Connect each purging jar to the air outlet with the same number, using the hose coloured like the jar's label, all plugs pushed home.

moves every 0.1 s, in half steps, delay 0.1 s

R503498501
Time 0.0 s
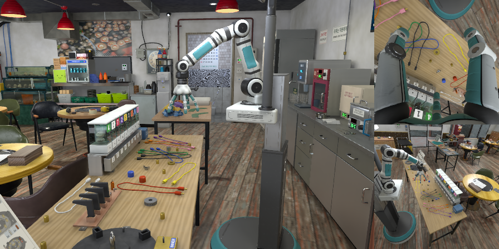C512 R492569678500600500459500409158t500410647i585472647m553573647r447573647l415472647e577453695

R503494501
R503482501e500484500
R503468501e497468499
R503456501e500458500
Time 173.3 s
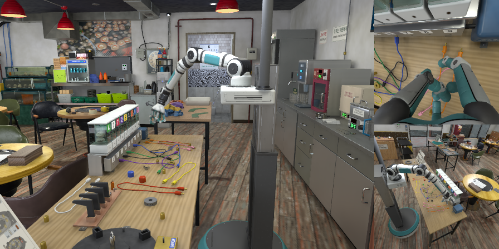C512 R435611783462590478577544546039t500528600i519493647m516522608r484522609l481494647e515488742

R505502509500518500500
R506508519500534500500
R505512524500538500500
R505512524500536500500
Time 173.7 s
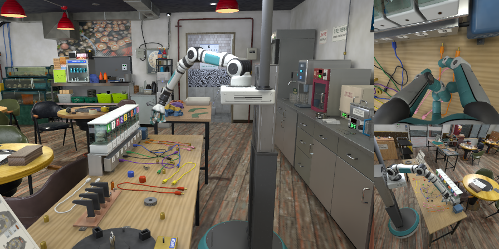C512 R435613786459590484584544533039t500528600i519493647m516522608r484522609l481494647e515488743

R506516521499536498500
R503518518501538498500
R502518516502538499500
R502518516502538499500
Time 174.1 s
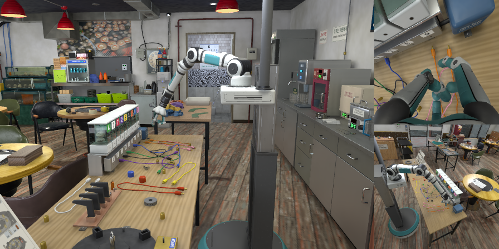C512 R436617791458590496590543508039t500528600i519493647m516522608r484522609l481494647e515489742

R504522513500538500500
R503528512500534500500
R502550514502526499500
R503572518502516499500
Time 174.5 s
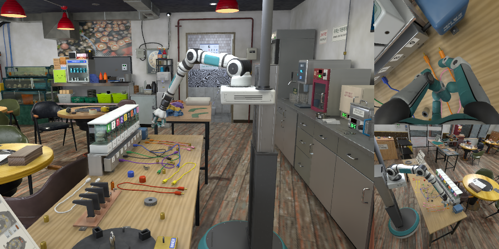C512 R436622794458591506589542485039t500528601i519493647m516522608r484522609l481494647e514491742

R504576513500510500500
R502566508500506500500
R502538501
hold
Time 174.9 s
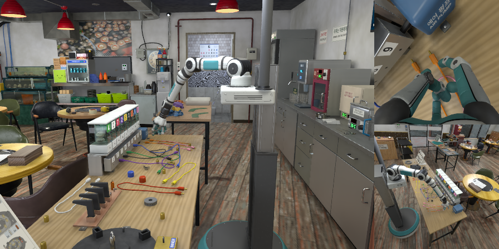C512 R436638798459591510588542477039t500528600i519493647m516522608r484522609l481494647e512506743

hold
hold
R479512493502502501500
R462526490502504501500t500500499
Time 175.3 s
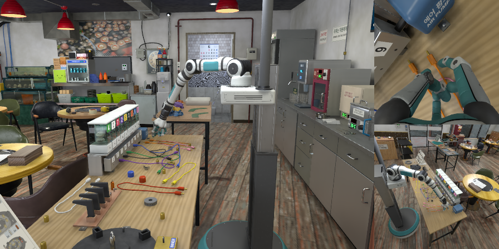C512 R437639798459591510588542477039t500528601i519493647m516522608r484522609l481494647e512507744

R473532491
R491526496
R501520498t500500499
R504512499
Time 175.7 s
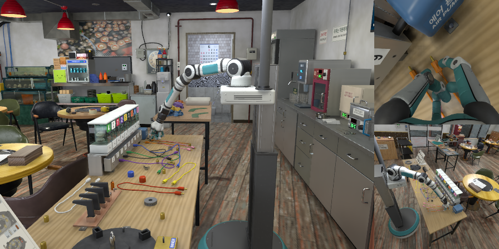C512 R431646797459591511587542476039t500528599i519493647m516522608r484522609l481494647e510518741

R502504499
Rt500500501
hold
hold
